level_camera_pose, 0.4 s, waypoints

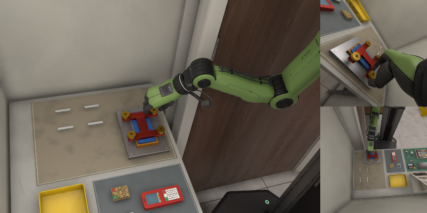R 72 825 719, -13 94 31, -94 -2 -35, 18, tips 15 24 124, 15 71 125, 7 44 73, -10 40 66. Base. Camera 1706, 8 74 66, 99 -11 0
R518706430487594531406498465018t500500500i500500500m500500500r500500500 B500500500

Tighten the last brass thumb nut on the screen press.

R518707430487595530405496468010t500505500i500493500m500500501r500501501
